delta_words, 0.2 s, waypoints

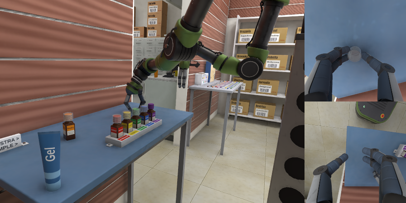R 177 146 1125, -2 100 -6, -30 -7 -95, 34, tips 0 -26 145, 12 25 147, -12 25 147. L -82 280 1056, 6 100 2, -92 6 -40, 26, tips 0 22 145, 12 -21 147, -12 -21 147. Base. Camera 1091, 1 22 98, 100 -4 0

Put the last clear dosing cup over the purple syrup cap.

R open 1t500500500i500501500m500500500 L right 1 up 4 close 17t500488496i500510497m500510497 B500500500
